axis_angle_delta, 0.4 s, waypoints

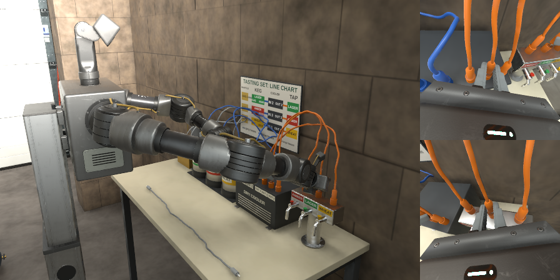R 759 -352 241, 75 41 -52, 48 -88 0, 15. L 692 -146 210, 82 -22 -52, -26 -97 0, 15. Base. Camera -73 -1210 785, 40 86 -30, 90 -43 -2

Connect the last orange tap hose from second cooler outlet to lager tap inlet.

right position: 0.0 0.1 -1.6; rotation: -0.10 0.96 0.26 0.4; gripper: 0.6
left position: 0.0 0.0 -1.6; rotation: -0.12 0.96 -0.27 0.6; gripper: 0.0
base: 0.0 0.0 0.0
